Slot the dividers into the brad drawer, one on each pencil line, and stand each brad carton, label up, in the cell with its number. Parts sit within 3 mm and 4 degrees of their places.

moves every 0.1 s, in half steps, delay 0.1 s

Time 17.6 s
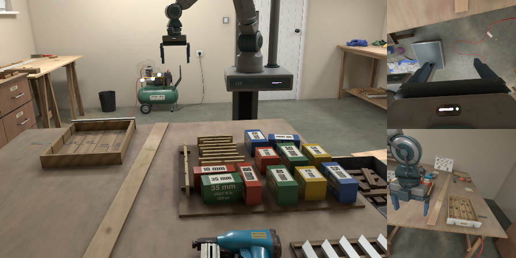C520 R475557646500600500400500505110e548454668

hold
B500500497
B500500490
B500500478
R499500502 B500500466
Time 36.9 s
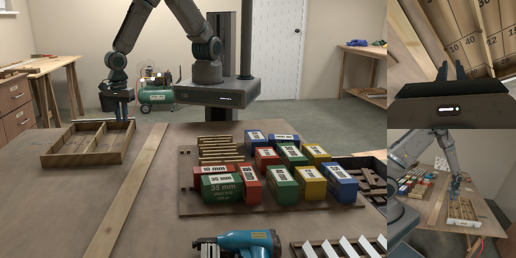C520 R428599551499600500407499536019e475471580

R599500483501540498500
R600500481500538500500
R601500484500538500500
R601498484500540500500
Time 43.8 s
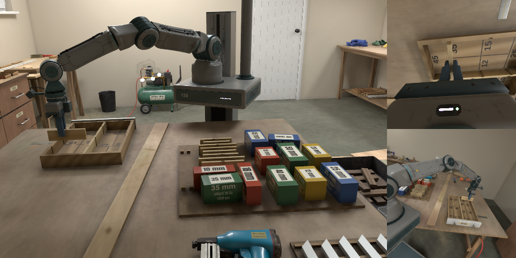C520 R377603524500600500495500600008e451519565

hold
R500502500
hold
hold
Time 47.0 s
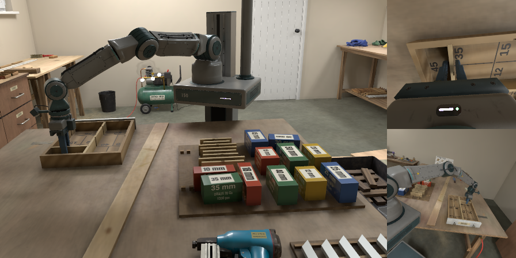C520 R379617521499600499495501600019e451527563

R502440501
R511420501
R545426499
R581450497e572412475
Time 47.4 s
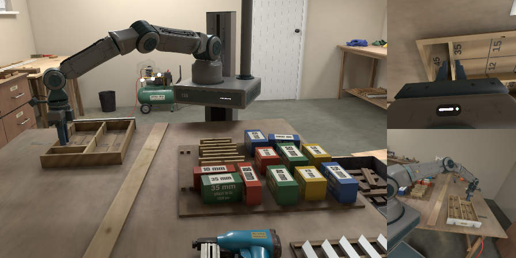C520 R380607521499600499495501600019e453519563

R605472493e585420470
R609486495503500499500
R611494495
R611498495
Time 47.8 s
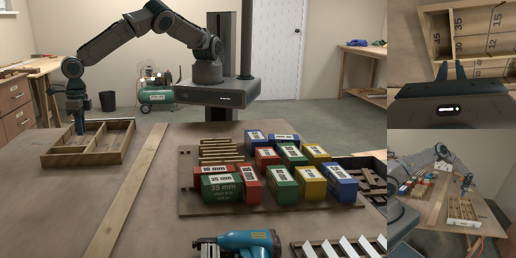C520 R399599520499600499495501600019e469502559

R611500495
R611500495
R611500495
R611500495
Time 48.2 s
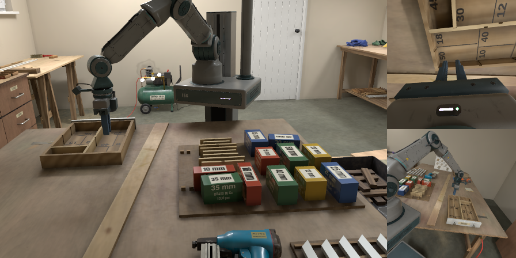C520 R422599519499600500495500600019e485491558

R609500495
R609498495
R611498495e573476506
R611500495e574478507
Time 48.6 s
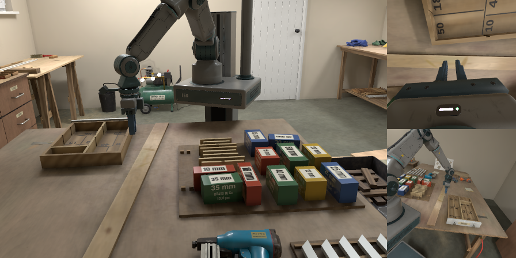C520 R445599518499600500495500600019e499483559

R611500495e571480510
R608500496
R608500496
R609500495
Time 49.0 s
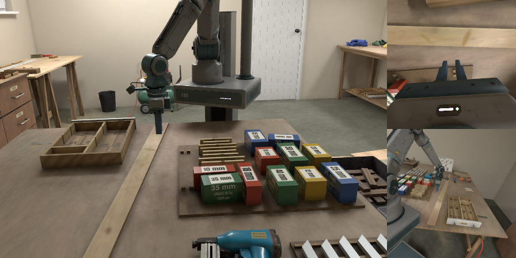C520 R469599517499600500495500600019e514479561

R611500495
R611500495
R609504495
R606508496
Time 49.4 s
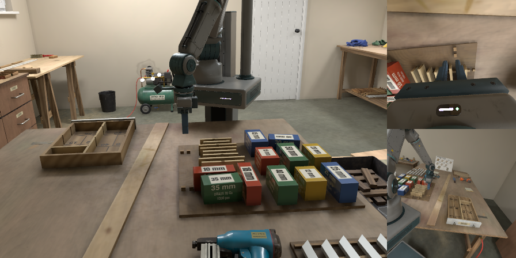C520 R492599516499600500495500600019e528476565

R590514497
R570520498
R540520499
R516516499e513512495
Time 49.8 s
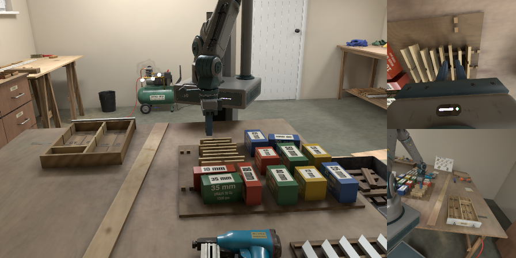C520 R511602516499600500495500600019e538477567

R503508499
hold
R500500500
hold
hold
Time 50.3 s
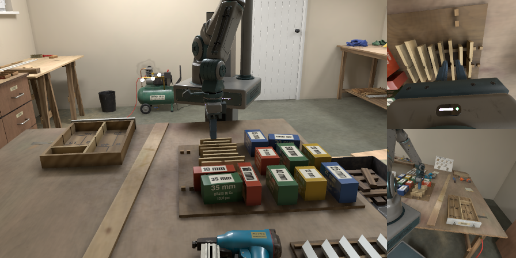C520 R513604515500600500495500600019e540479566

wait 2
R500510500
R498524499
R498538499
R500546500
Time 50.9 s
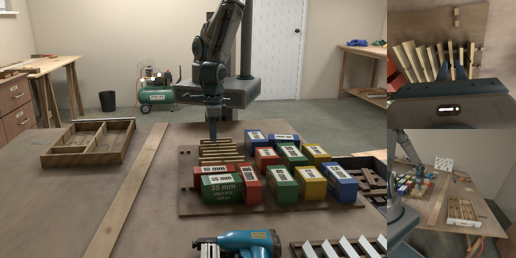C520 R513607515500600500495500600019e540480565

R499542502
R500534500
R500522500
R500512500
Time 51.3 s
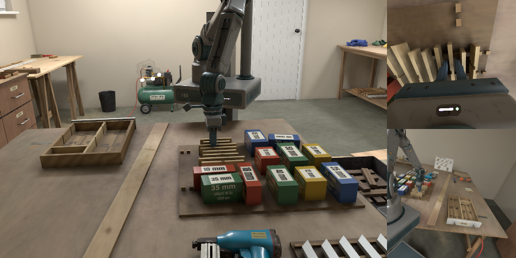C520 R513616515500600500495500600019e539485561

hold
hold
R500500500500500500481
hold
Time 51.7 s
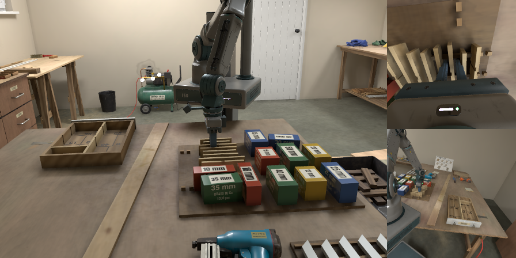C520 R513617515500600500495500600016e538486560

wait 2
R499498502
R499484502
R500466500
R497436501
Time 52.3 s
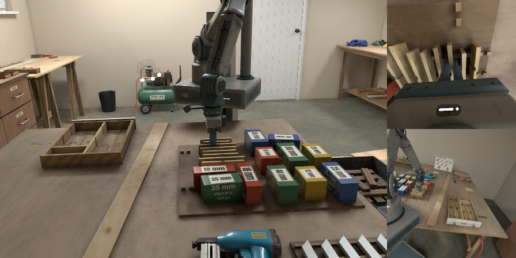C520 R513616515500600500495500600008e538485560

R488414506
R457418520
R424442534
R401470544e449470513
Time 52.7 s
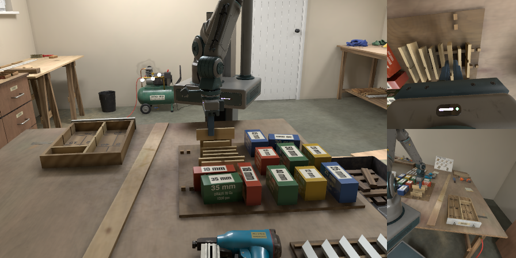C520 R509600517500600499495501600008e537476568

R393486547
R393494547
R393498547
R393500548
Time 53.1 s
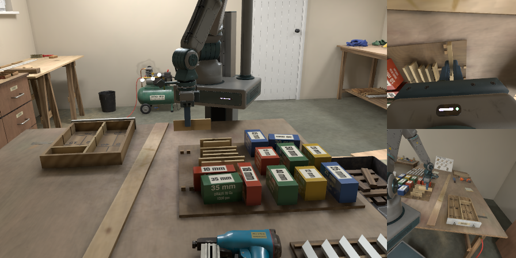C520 R488596526500600500495500600008e525470570

R393500547
R395500547
R394500549
R394500549
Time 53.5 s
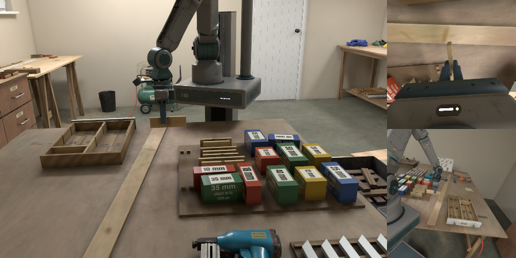C520 R466596536500600500495500600008e510469570

R393500547e436510500
R393500547
R393500547
R393498548
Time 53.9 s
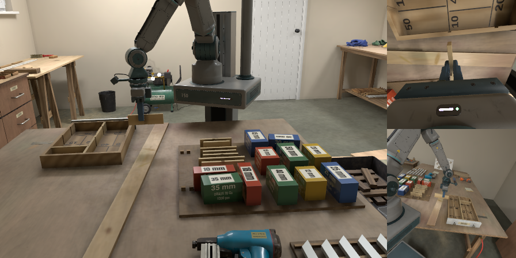C520 R443596546500600500495500600008e496471571

R393498547
R393500547
R395500547
R394500549
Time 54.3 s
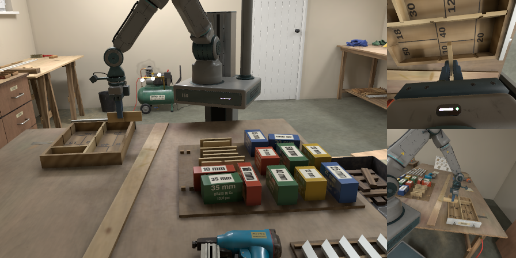C520 R421596556500600500495500600008e480474573

R393500547e432532512
R393502547e431536514
R393502547499500502500e431538518
R394506549e429544524
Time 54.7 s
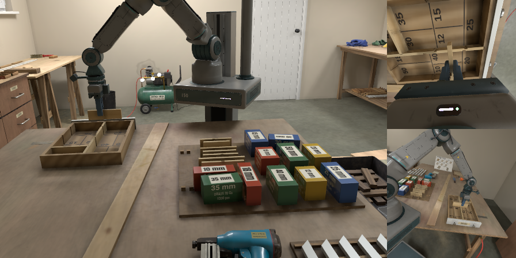C520 R399596566500600500495500600008e466481576

R398514546e429550524
R416530537
R438540528
R466536515
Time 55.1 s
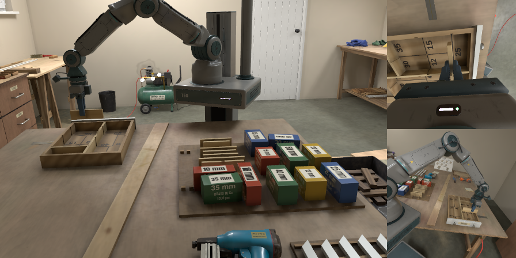C520 R378599576499600500495500600008e451491580

R487524505
hold
hold
hold
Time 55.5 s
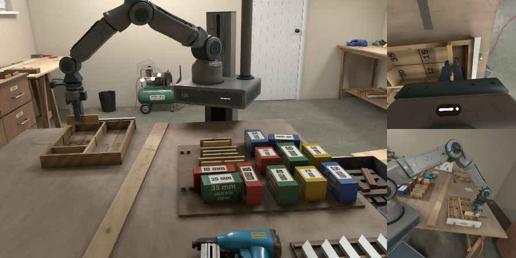C520 R373605578499600500495500600008e446496581

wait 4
R511502492
R518504486
R514506489
R506506496
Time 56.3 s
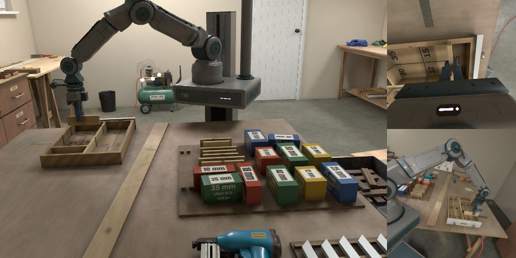C520 R375605576499600500495500600008e448496580

R500508500
R500506500
R500508500
R500510500
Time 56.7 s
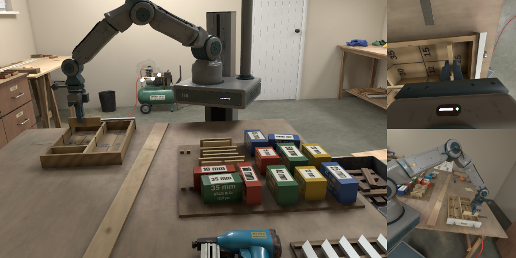C520 R376607576499600500495500600008e448496580

R500514500
R500520500
hold
R500518500
